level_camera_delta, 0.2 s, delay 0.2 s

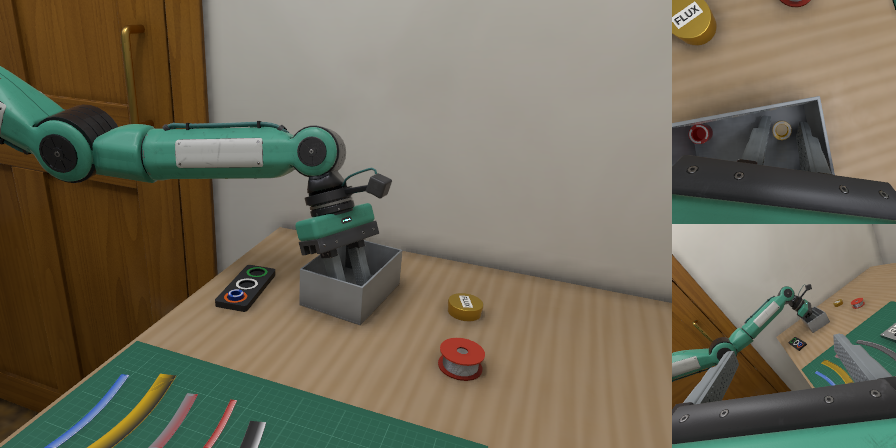R -359 137 280, 61 7 79, 72 38 -58, 110. L 40 387 666, 28 91 -32, -76 0 -65, 31. Camera 410, 1 39 92, 100 -4 0

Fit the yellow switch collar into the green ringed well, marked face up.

R500500500500500500500 L501500500501500500483
